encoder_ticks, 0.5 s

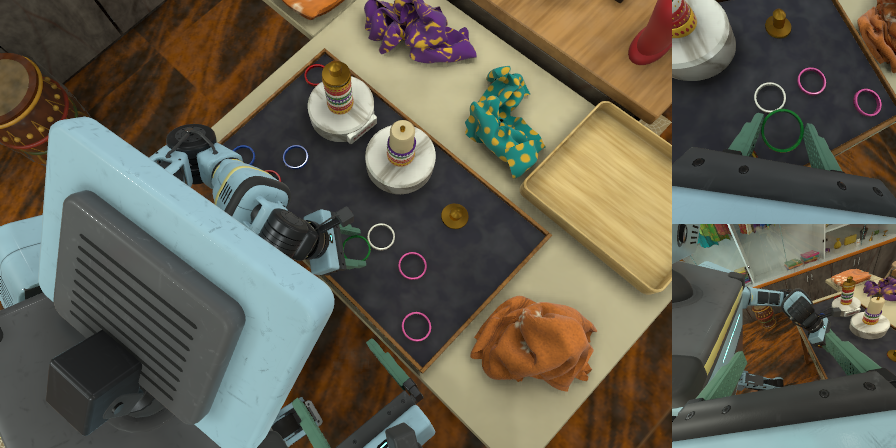R joints 77 33 0 139 -64 89 4, 304 -128 356, -3 92 -40, 100 2 -3, 110. L joints 80 32 -65 130 -143 92 53, 458 63 72, 51 -25 -82, -46 -89 -1, 57. Torso joints 384. Base. Camera 353 -151 1004, 11 29 -95, 80 -59 -9
2924,2429,2049,3632,1322,3057,2089,110,2962,2409,1310,3532,417,3099,2648,57,384,0,0,2048

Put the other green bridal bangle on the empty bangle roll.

2924,2429,2049,3632,1322,3057,2089,110,3072,2419,1420,3412,555,3131,2583,47,384,0,0,2048
